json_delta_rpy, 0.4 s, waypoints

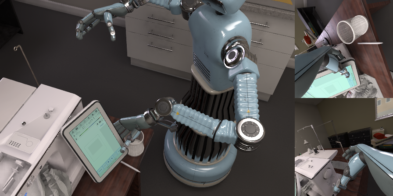R 553 -102 1185, 39 71 -58, 87 -49 0, 108, tips 16 23 126, 25 155 127, 7 155 127, -11 156 122, -28 156 103. L 602 242 921, 72 62 -31, -39 74 55, 24, tips 16 -70 128, 25 -111 127, 6 -110 127, -11 -110 123, -28 -112 106. Camera 761 844 1947, -26 -59 -77, -91 41 0

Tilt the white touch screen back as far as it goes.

{"right": {"position": {"x": -0.6, "y": 0.6, "z": 0.8}}, "left": {"position": {"x": -2.7, "y": 9.1, "z": 5.5}, "rotation": {"roll": 1.9, "pitch": 0.9, "yaw": 0.6}, "grip": 0.18, "thumb": {"thumb_x": 0.1, "thumb_y": -0.1, "thumb_z": 0.0}, "index": {"index_x": 0.0, "index_y": 5.3, "index_z": -0.1}, "middle": {"middle_x": 0.0, "middle_y": 3.7, "middle_z": -0.7}, "ring": {"ring_x": 0.0, "ring_y": 0.4, "ring_z": -0.1}, "little": {"little_x": 0.1, "little_y": 0.2, "little_z": 0.0}}}
